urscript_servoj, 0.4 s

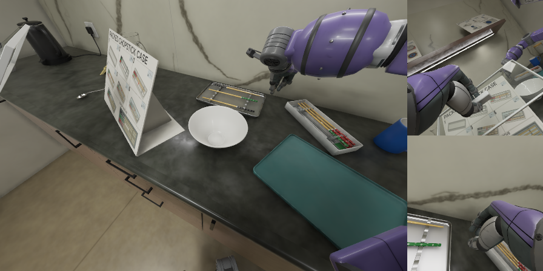R joints 140 55 -118 93 53 -89 107, 592 -421 271, 10 -16 -98, 38 -90 19, 13, tips 15 33 125, 24 61 125, 6 60 125, -10 40 66. L joints 91 48 -5 77 114 -91 -42, 538 280 482, 24 -60 -76, -27 71 -65, 7, tips 15 -33 124, 20 -55 125, 4 -55 125, -12 -53 121. Torso joints 371. Base. Head -14 49. Camera 180 -19 556, 64 -16 -75, -25 -97 0
servoj([2.4495, 0.9682, -2.0563, 1.6275, 0.9318, -1.5482, 1.8730]) # right
rq_move(221) # right
set_thumb([0.015, 0.033, 0.125]) # right
set_index([0.024, 0.061, 0.125]) # right
set_middle([0.006, 0.060, 0.125]) # right
set_ring([-0.010, 0.040, 0.066]) # right
servoj([1.5929, 0.8462, -0.0933, 1.3418, 1.9963, -1.5956, -0.7246]) # left
rq_move(236) # left
set_thumb([0.015, -0.033, 0.124]) # left
set_index([0.020, -0.055, 0.125]) # left
set_middle([0.004, -0.055, 0.125]) # left
set_ring([-0.012, -0.053, 0.121]) # left
set_torso([0.371])
set_base([0.000, 0.000, 0.0000])
set_head([-0.2506, 0.8507])

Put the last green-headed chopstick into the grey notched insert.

servoj([2.3747, 0.7513, -2.0121, 1.3852, 1.0133, -1.3403, 1.6669]) # right
rq_move(220) # right
set_thumb([0.014, 0.032, 0.125]) # right
set_index([0.024, 0.060, 0.125]) # right
set_middle([0.006, 0.061, 0.125]) # right
set_ring([-0.010, 0.040, 0.065]) # right
servoj([1.5894, 0.8459, -0.0924, 1.3418, 1.9970, -1.5950, -0.7261]) # left
rq_move(255) # left
set_thumb([0.014, -0.048, 0.119]) # left
set_index([0.020, -0.045, 0.121]) # left
set_middle([0.004, -0.052, 0.124]) # left
set_ring([-0.012, -0.052, 0.120]) # left
set_torso([0.372])
set_head([-0.2495, 0.8508])
